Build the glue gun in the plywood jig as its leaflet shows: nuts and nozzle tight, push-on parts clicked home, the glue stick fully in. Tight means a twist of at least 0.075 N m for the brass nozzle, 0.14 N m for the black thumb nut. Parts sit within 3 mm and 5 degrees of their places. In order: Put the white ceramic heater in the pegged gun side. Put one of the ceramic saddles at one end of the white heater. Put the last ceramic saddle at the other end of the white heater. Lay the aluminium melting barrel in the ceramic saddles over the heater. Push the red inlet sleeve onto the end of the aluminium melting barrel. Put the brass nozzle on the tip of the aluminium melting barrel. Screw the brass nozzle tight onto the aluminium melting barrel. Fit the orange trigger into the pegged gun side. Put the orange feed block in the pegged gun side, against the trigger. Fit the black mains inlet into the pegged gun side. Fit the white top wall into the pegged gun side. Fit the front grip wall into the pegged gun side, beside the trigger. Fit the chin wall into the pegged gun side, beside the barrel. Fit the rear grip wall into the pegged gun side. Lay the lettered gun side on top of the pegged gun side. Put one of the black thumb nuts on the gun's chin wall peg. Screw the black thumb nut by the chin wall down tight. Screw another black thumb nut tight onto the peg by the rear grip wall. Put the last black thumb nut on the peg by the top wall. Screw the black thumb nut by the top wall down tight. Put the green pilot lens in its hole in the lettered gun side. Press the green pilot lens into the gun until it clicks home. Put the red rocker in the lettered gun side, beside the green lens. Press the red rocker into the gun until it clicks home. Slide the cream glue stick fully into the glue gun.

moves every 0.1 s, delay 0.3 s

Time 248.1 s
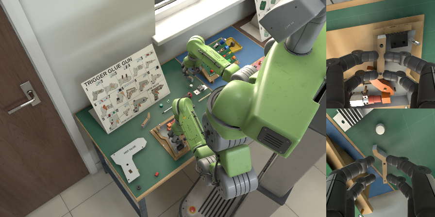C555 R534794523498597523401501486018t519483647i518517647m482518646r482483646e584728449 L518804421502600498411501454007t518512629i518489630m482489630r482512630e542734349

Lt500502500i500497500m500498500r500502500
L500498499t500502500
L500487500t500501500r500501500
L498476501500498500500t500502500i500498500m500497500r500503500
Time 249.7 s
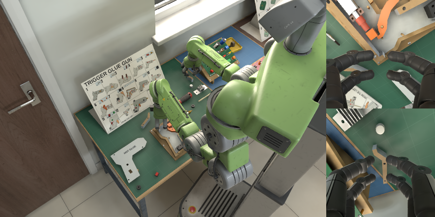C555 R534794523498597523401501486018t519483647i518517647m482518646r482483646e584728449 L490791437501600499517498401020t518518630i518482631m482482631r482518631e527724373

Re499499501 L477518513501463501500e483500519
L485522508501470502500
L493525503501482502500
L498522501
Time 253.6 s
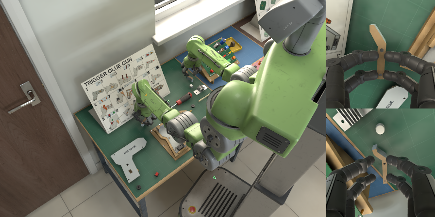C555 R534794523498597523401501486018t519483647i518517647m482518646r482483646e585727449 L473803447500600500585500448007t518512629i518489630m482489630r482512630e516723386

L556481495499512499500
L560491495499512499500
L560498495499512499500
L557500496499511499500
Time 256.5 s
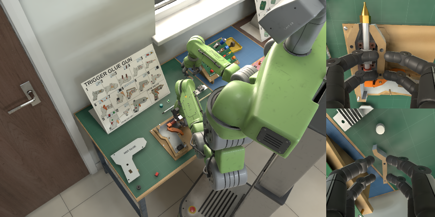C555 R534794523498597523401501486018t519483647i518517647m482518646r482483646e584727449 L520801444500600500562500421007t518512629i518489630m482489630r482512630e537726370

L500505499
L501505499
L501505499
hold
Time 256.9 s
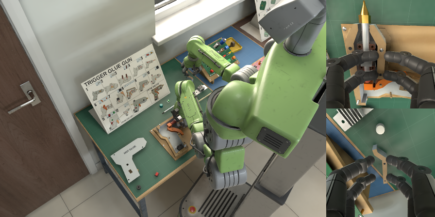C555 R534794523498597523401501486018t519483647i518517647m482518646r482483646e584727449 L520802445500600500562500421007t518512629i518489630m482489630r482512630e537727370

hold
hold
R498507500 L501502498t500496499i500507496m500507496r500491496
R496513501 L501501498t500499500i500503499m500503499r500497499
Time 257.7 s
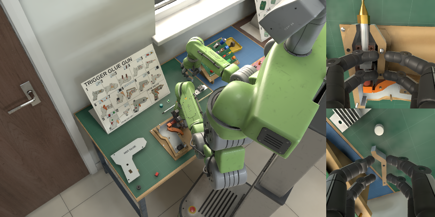C555 R533797523498597523401501486018t519483647i518517647m482518646r482483646e584728450 L520804445500600501562501421007t518513630i518490630m482489630r482512630e537727370

R501499499500500500500 L500488498m500499500r500501500
L497477497t500499500i500498501
L487472492t500500501i500498501m500498500
L475476485
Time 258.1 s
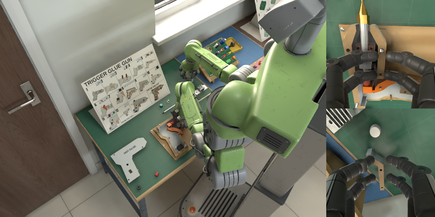C555 R532801524498597524401502485018t519483647i518517647m482518646r482483646e583729451 L520803444500600500562500421011t518515629i518488629m482487630r482514630e537727370

L462487478
L453498474
L449505471
L447508470
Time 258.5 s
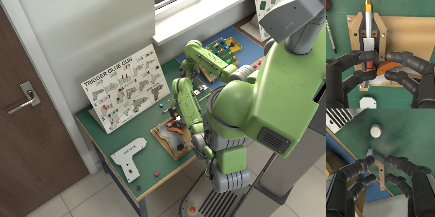C555 R532801524498597524401502485018t519483647i518517647m482518646r482483646e583729451 L515794441500600501562501421013t518515630i518486630m482486630r482515630e537724367

L447510470
L447511470
L449510471500501501500
L452509473
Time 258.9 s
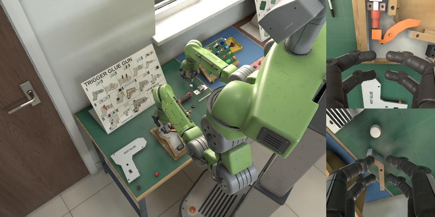C555 R532801524498597524401502485018t519483647i518517647m482518646r482483646e583729451 L491796428501600501562500421014t518515630i518486630m482485630r482515630e532726364

L458507476
L464506479
L471505483
L478504487
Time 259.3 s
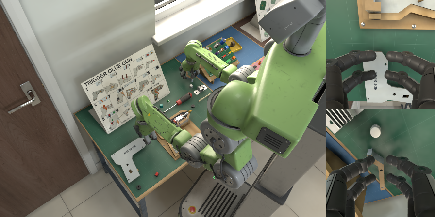C555 R532801524498597524401502485018t519483647i518517647m482518646r482483646e583729451 L471800417501600501561500421014t518515630i518486630m482485630r482515630e525727364

L488502493
L496500497
hold
hold
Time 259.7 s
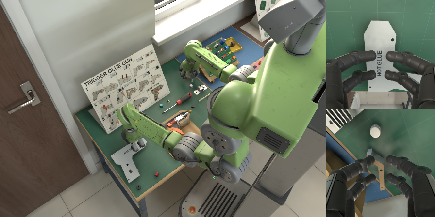C555 R532801524498597524401502485018t519483647i518517647m482518646r482483646e583729450 L459802411501600501561500421014t518515630i518486630m482485630r482515630e521727365

hold
hold
L501500500
R501499500
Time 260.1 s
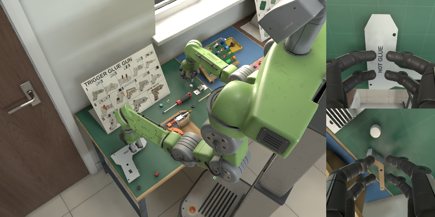C555 R532801524498597524401502485018t519483647i518517647m482518646r482483646e583729450 L459802411500600500561500421014t518515630i518486630m482485630r482515630e521727365

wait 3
R500508500500499500500
R499516501500498500500
R500519502
R500518502
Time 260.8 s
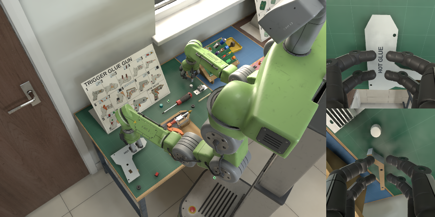C555 R532801524498597524401502485018t519483647i518517647m482518646r482483646e583729451 L459802411500600500561500421014t518515630i518486630m482485630r482515630e521727365

R501518500t500497502
R501518500t500497503i500497500m500498500r500502500
Rt500499503i500495500m500496500r500504500
Ri500495500r500504500
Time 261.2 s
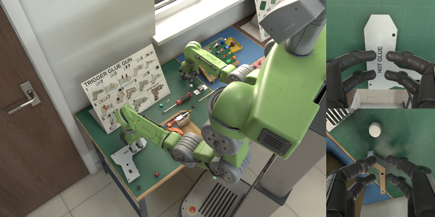C555 R531804525498597524401502483015t519486644i518517647m482518646r482483646e581729453 L459802410500600501561501421014t518515630i518486630m482485630r482515630e521727365

Ri500495500m500496500r500504500
Ri500495500m500496500r500504500
Rt500498503i500494500m500496500r500504500
Rt500493503i500494500m500496500r500504500
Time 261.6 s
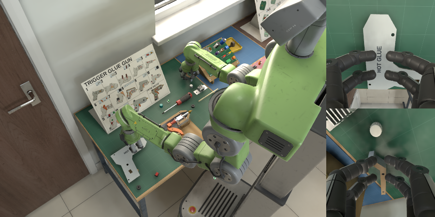C555 R532804525499597524402503483010t519487643i518513647m482514646r482486646e581729453 L459802410500600501561501421014t518515630i518486630m482485630r482515630e521727365

Rm500496500r500505500
Rm500496500r500505500
Rt500492504m500495500r500505500
Rt500494503i500497498m500498499r500502499
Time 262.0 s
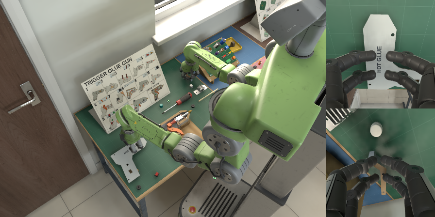C555 R532804525499597524402503483004t519486643i518506647m482510646r482491646e580729454 L459802410500600501561501421014t518515630i518486630m482485630r482515630e521727365

Rt500498502i500492496m500493496r500507496
Rt500502502i500487494m500488494r500512494
Rt500504501i500487494m500486493r500514493
Rt500503502i500491495m500487494
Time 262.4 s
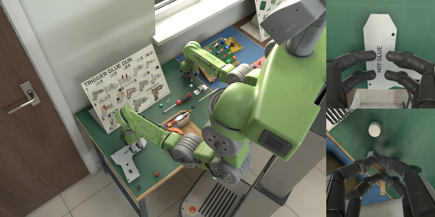C555 R531805525499597524401503483002t519485642i518503646m482507647r482494647e580729454 L459802410500600501561501421014t518515630i518486630m482485630r482515630e521727365

hold
Rt500502502m500488494r500512494
hold
Rt500501502i500492496m500489494r500511494
Ri500493496
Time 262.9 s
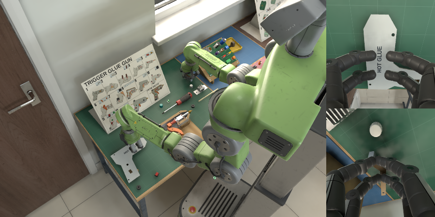C555 R532805525499597524402503483000t519486641i518498644m482506645r482495645e581729454 L459802410500600501561501421014t518515630i518486630m482485630r482515630e521727365

hold
Rm500490494r500510494
Rt500500501
Rm500491495
Rt500500502i500494496m500491495r500509495
hold
Rm500492495r500508495
Rt500500502
Ri500495497
Rt500499502r500507496
Rm500493496
hold
Rr500507496
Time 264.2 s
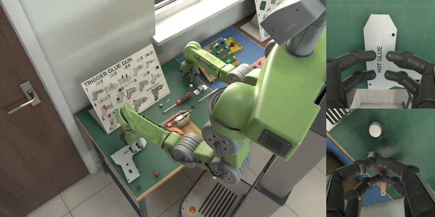C555 R531805526499597524402503483000t519486640i518498643m482507643r482495643e581729453 L459802410500600501561501421014t518515630i518486630m482485630r482515630e521727365

Rt500499503i500496497m500494497r500506496
hold
hold
Rr500506497
Rr500505497
Rt500498503i500496498m500495497
hold
hold
hold
hold
hold
hold
hold
hold
Ri500497498
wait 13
R497513497
R493512495
R489512493
R488511495t500497503
R491509496i500497499m500496499r500505499
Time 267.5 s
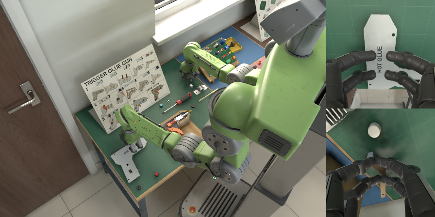C555 R531805525499597523402503483000t519485640i518498642m482506642r482494642e580729453 L459802410500600501561501421014t518515630i518486630m482485630r482515630e521727365

R495508496t500496503i500500501m500498501r500503501
Rr500504501
Rt500497503i500498500m500496500r500505501
Rt500500501m500494499r500505500
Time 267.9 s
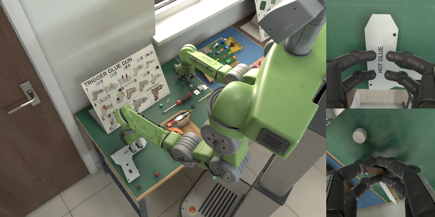C555 R526807523498597524401502483000t519485642i518499643m482507643r482493642e578729453 L459802410500600501561500421014t518515630i518486630m482485630r482515630e521727365

Rt500502500i500496499m500492498r500506499
Rt500503499i500495498m500490496r500507498 Lt500500501i500499501m500499501r500501501
Rt500503499m500489495r500508497 Lt500507507i500493507m500493507r500507507
Rt500503499 Lt500521515i500475516m500475516r500525516
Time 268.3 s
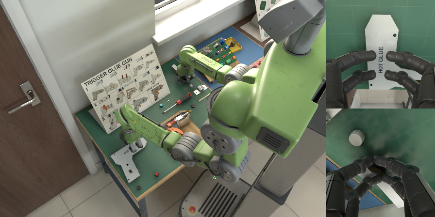C555 R526809523498597524401502483000t519483645i518497643m482509646r482496644e579730453 L459802411500600500561500421014t518515630i518486630m482485630r482515630e521727365

Lt500542516i500460516m500461516r500540516
Lt500547509i500455509m500455509r500545509
Rt500503499i500496498m500488495r500508497 Lt500534501i500469501r500531501
Lt500517497i500480497m500480497r500520497
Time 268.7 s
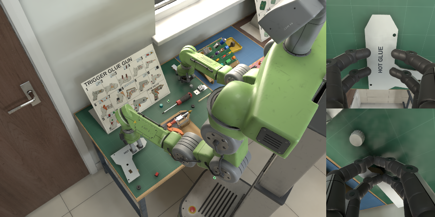C555 R526809523498597524401502483000t519483644i518496643m482508646r482496644e579730453 L459802411500600500561500421061t518539646i518462646m482461646r482539646e521727365

Rm500489495 Lt500506498m500491498r500509498
Rr500507497 Li500495499
hold
Rt500498501i500503501m500496498r500500501
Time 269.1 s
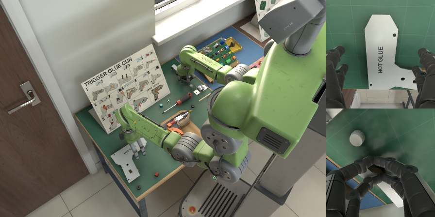C555 R526809523498597524401502483000t519483644i518496643m482508646r482496644e579730453 L459802411500600500561500421126t518573647i518428647m482428647r482573647e521727365

Rt500495502i500508503m500502500r500494502
Rt500500502m500498501r500498503
Rr500499502 L503497504502495500500t500493500i500506500m500506500r500494500
R501499499t500504500i500502501 L507493511505487499500t500488500i500511500m500511500r500489500
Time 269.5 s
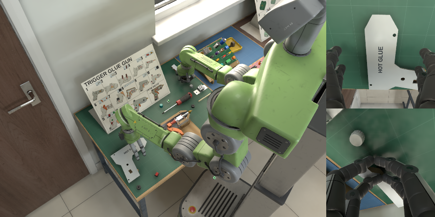C555 R526809523498597524401502483000t519482645i518498644m482509646r482496645e579730453 L459802411500600500561500421126t518574646i518426647m482426647r482574647e521727365

R501498499t500505500i500501501m500495499 L511489518509479498500t500488500i500511500m500511500r500489500
R501497500t500505500 L515486523511472497500t500491500i500511499m500511499r500489499
R501495500t500505500 L517483527513467495500t500494500i500511500m500511500r500489500
R501494500t500505500r500501500 L519481531516462493500t500496500i500511500m500511500r500489500
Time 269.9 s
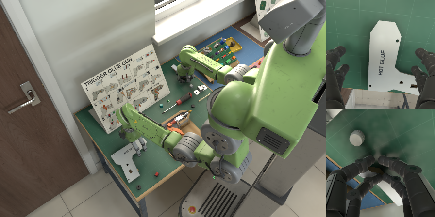C555 R526808522498597524401502483004t519485646i518504646m482509648r482495646e579730453 L461800415500600507574505433110t518563647i518436647m482437647r482563647e522726364

R500492499t500505500r500502500 L520479534517460490500t500495500i500512500m500512500r500488500
R500490499t500505500m500497499 L521479536517459486500t500494500i500512500m500511500r500489500
R500489500t500505500 L521478536518459483500t500492500i500512500m500511500r500489500
R501489500t500504498i500493497m500491497r500508497 L522479536518460481500t500491500i500512500m500512500r500488500
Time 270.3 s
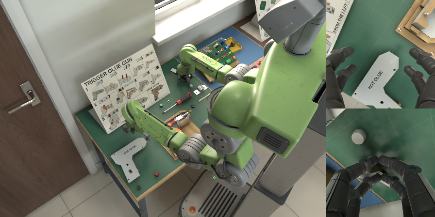C555 R526806522498597524401502483000t519491647i518505647m482507647r482493647e579729452 L469792429500596528598505481089t518555647i518450647m482450647r482550647e528725361

R501488499t500501498i500495497m500494497r500505497 L521479536517462479500t500491500i500512500m500512500r500488500
R500488499t500492499i500506499m500505499r500495499 L520480535517465478500t500491500i500512500m500512500r500488500
R501491500500505501500t500484500i500518500m500517499r500483499 L519482531516469478500t500491500i500512500m500512500r500488500
R502494500499514504500t500483501i500521501m500520500r500480500 L516484527514474479500t500488500i500505500m500505500r500495500
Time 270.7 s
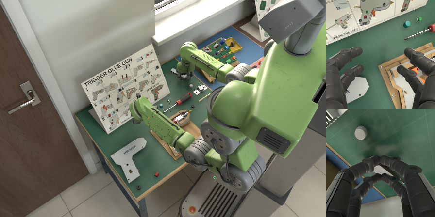C555 R526802523498597524401502483000t519492647i518505647m482506647r482494647e580728452 L477783445501586551591477536063t518544647i518465647m482464647r482535647e532723359

R503497500498523506500t500488500 L513487522511479482500t500488500i500506500m500506500r500494500
R503496500497530508500i500508500 L511490517509484485500t500488500m500504500
R504495501496536510500 L508493511507490490500t500498500i500506499m500506499r500494499
R505496500496541510500 L504497505504495495500t500495498i500512497m500512497r500488497
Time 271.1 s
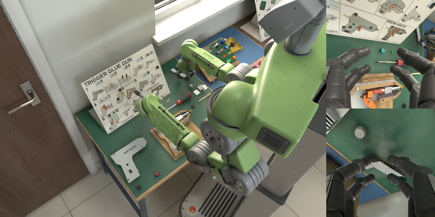C555 R526799523497597523400498496030t519476647i518522647m482522647r482478647e580727452 L483776456501575566563448558042t518533647i518474647m482474647r482526647e534722358

R505495500495545511500 Lt500498500i500501500m500501500r500499500
R506494501495547511500 Lt500493499i500505499m500505499r500495499
R506494501495547510500 Lt500498501i500494501m500495501r500505501
R506495501494547509500
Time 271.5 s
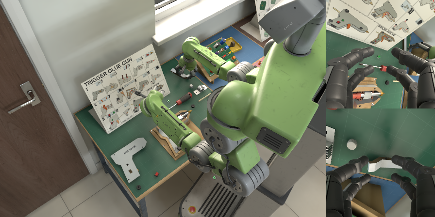C555 R527798523496598520414486549038t519473646i518527647m482527647r482473647e580726453 L486774461501570572548437561025t518524646i518484645m482483645r482517645e535722357

R506496501494548509500 Li500495501
R506496502494548509500 Lt500501500
R506499500493547508500
R506501501493545508500
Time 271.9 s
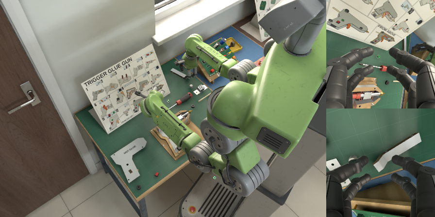C555 R530796524493599516467483593038t519473646i518527647m482527647r482473647e581723454 L486774461501569572548437560026t518521647i518479646m482480646r482520646e535722357

R505502501494541507500
R503503500495536505500
R501506499496528503500
R501510499497518502500
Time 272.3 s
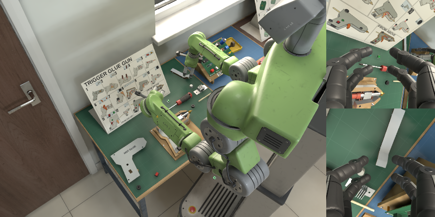C555 R532796524491599511533493594038t519473646i518527647m482527647r482473647e582721455 L486774461501569572548437560028t518522647i518478646m482479646r482521646e535722357

R501511499499509501500 L500499499
R500505499500503501500
R500500499
hold
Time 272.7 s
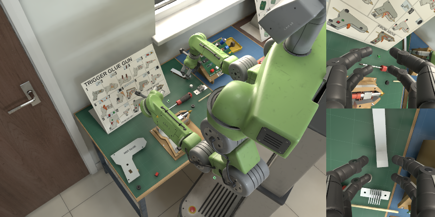C555 R533799524490599509564500577038t519473646i518527647m482527647r482473647e582720457 L486774461501569572548437560028t518522647i518478646m482479646r482521646e535722357

hold
hold
R502508500498496497500t500502500i500499500m500498500r500501500
R504517501496492495500t500503500i500494499m500494499r500506499
R504521501496494496500t500501500i500499500m500499500r500501500
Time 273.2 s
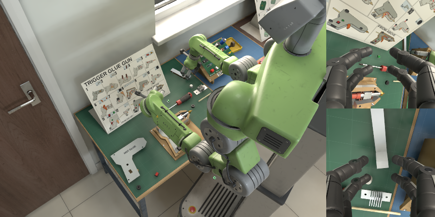C555 R533800524490599509565500576038t519473646i518527647m482527647r482473647e582721457 L486774461501569572548437560028t518522647i518478646m482479646r482521646e535722357

R502519500t500504499i500493498m500494498r500507498
R501512499t500512497i500483495m500483495r500517495
Rt500520492i500472488m500472488r500528488
R501499499t500522490i500470485m500470485r500530485
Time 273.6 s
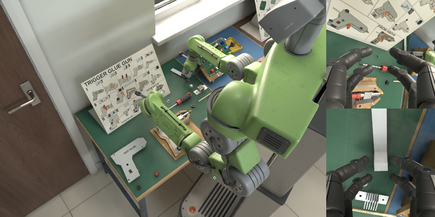C555 R533807525494600504560500580033t519475646i518524646m482523646r482476646e579721462 L486774461501570572548437560028t518522647i518478646m482479646r482521646e535722357

Ri500472486m500481490r500519490
Rt500522491i500471485m500482491r500518491
R500500499i500471486
hold
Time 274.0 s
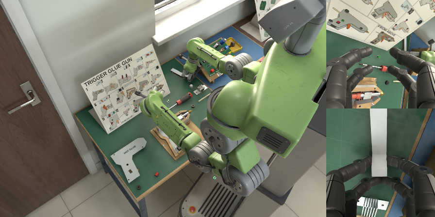C555 R534809525494600504560500580017t519482644i518515644m482505640r482495640e579722462 L486774461501569572548437560028t518522647i518478646m482479646r482521646e535722357

Ri500470485
hold
hold
hold
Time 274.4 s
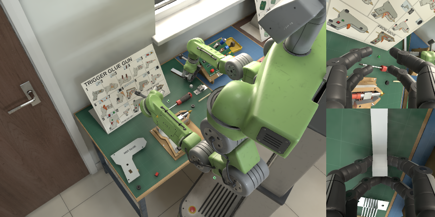C555 R534809525494600504560500580017t519483645i518516645m482505641r482495641e579722462 L486774461501569572548437560028t518522647i518478646m482479646r482521646e535722357

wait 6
R500491499500499499500
R500482499
R499475498
R498473497
R497472496
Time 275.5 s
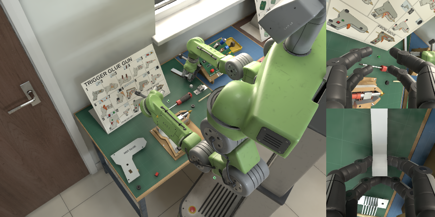C555 R534806525495600504559500581017t519483645i518516645m482505641r482495641e579721461 L486774461501570572548437560028t518522647i518478646m482479646r482521646e535722357

R496474496
R498484497
R499494499
hold
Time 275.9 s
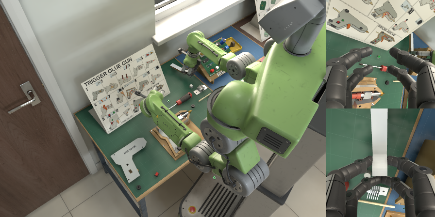C555 R532795523495600504559500581017t519483645i518516645m482505641r482495641e580717459 L486774461501569572548437560028t518522647i518478646m482479646r482521646e535722357

hold
R501487498
R502475496499499502500
R503470488491494509500
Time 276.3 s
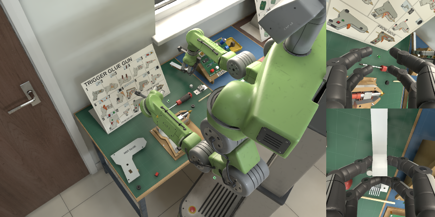C555 R532794523495600504559500581017t519483645i518516645m482505641r482495641e580716459 L486774461501570572548437560028t518522647i518478646m482479646r482521646e535722357

R506475477482488517500
R507486465475484525500
R506500455472482530500
R497508451472482534500
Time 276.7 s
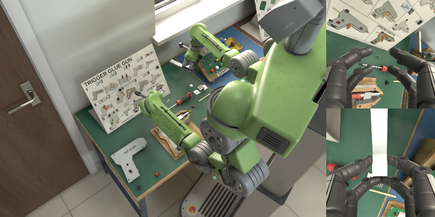C555 R533783518483598491551516584017t519483645i518516645m482505641r482495641e584713458 L486774461501569572548437560028t518522647i518478646m482479646r482521646e535722357

R486509451474484535500
R473507452482490526500
R464505452490495515500
R460504454
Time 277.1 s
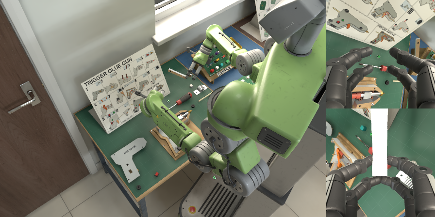C555 R531784498451571450512562577017t519483645i518516645m482505641r482495641e588714462 L486774461501569572548437560028t518522647i518478646m482479646r482521646e535722357

R460504456
R464504462
R469503468
R475503475
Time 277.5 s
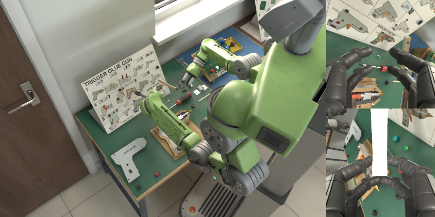C555 R515786479445560442500569572017t519483645i518516645m482505641r482495641e586717455 L486774461501570572548437560028t518522647i518478646m482479646r482521646e535722357

R481502481
R489501488
hold
hold
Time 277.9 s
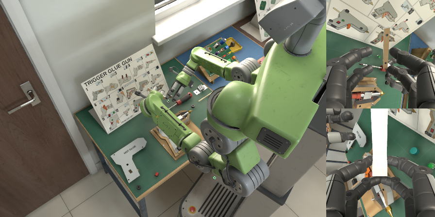C555 R504788469445560442500569572017t519483645i518516645m482505641r482495641e584718451 L486774461501569572548437560028t518522647i518478646m482479646r482521646e535722357

hold
R501499500500500501500 L501505505t500498500i500502500m500501500r500499500
L501511511t500496499i500506499m500505499r500495499
L501514514499500499500t500498500i500501500m500501500r500499500
